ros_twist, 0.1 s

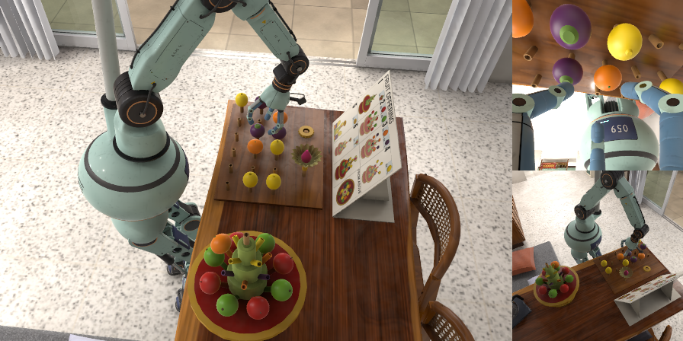R 351 12 920, -35 2 -94, -62 -76 21, 64, tips 0 -40 147, 34 20 146, -34 20 147. Base. Camera -29 -1016 1997, 21 60 -77, 95 -32 1

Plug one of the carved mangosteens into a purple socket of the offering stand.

twist: {linear: {x: 0.058, y: 0.124, z: -0.067}, angular: {x: 0.14, y: 0.16, z: 0.10}}
gripper: {position: 0.064}
thumb: {thumb_x: 0.000, thumb_y: 0.000, thumb_z: 0.000}
index: {index_x: 0.000, index_y: 0.000, index_z: 0.000}
middle: {middle_x: 0.000, middle_y: 0.000, middle_z: 0.000}
cmd_vel: {linear: {x: 0.000, y: 0.000}, angular: {z: 0.00}}
